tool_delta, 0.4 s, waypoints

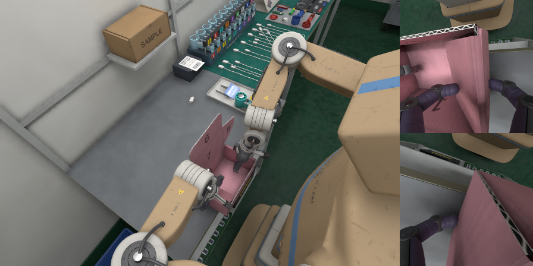R 86 837 437, -21 98 4, -31 -2 -95, 7, tips 0 -19 130, 0 4 129. L -6 791 301, 13 96 26, -60 29 -75, 42, tips 0 41 139, 0 -18 129. Base. Camera 1644, -6 81 58, 100 7 0

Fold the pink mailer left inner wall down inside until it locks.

R502499506499499500493t500506497i500495497 L501511529471490520479t500492499i500505499 B500500500
